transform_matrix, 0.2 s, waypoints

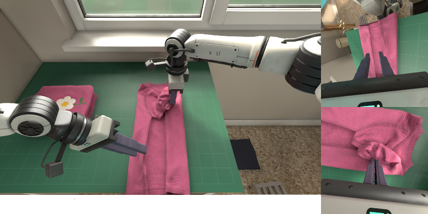R 526 -51 793, 0 0 -100, 100 1 0, 3. L 290 67 855, 0 -64 -77, 0 77 -64, 30. Base. Head 0 55. Camera 142 0 1293, 57 0 -82, 0 -100 0
right matrix: -0.005 1.000 -0.002 0.526 1.000 0.005 0.000 -0.051 0.000 -0.002 -1.000 0.793; gripper: 0.003
left matrix: -1.000 0.000 0.004 0.290 -0.002 0.768 -0.640 0.067 -0.003 -0.640 -0.768 0.855; gripper: 0.030
base: 0.000 0.000 0.000
head: -0.001 0.962

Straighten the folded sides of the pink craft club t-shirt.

right matrix: -0.006 1.000 -0.001 0.528 1.000 0.006 0.000 -0.045 0.000 -0.001 -1.000 0.805; gripper: 0.005
